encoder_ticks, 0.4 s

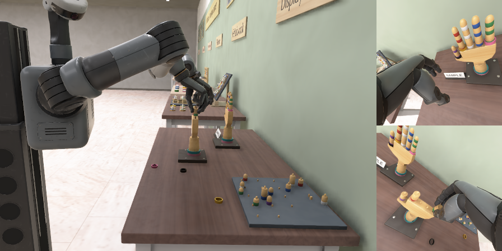R joints 112 36 -88 108 77 -85 110, 530 92 963, -1 1 -100, 97 -23 -2, 9, tips 16 34 123, 25 59 125, 6 60 125, -14 42 56. L joints 87 85 -83 78 -97 61 -142, 661 395 944, 0 -1 -100, -93 -38 0, 65, tips 17 -6 123, 27 -87 124, 6 -87 125, -16 -88 121. Torso joints 511. Base. Camera 223 -974 1156, 24 94 -23, 97 -25 3
3321,2457,1050,3281,2927,1078,3300,9,16,34,123,25,59,125,6,60,125,-14,42,56,3040,3014,1108,2931,949,2741,434,65,17,-6,123,27,-87,124,6,-87,125,-16,-88,121,511,0,0,2048

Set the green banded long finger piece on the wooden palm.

3316,2456,1046,3285,2921,1080,3305,0,19,47,119,24,52,123,6,55,122,-13,42,56,3040,3013,1108,2930,949,2740,434,64,17,-6,123,27,-87,124,6,-88,125,-16,-87,121,511,0,0,2048
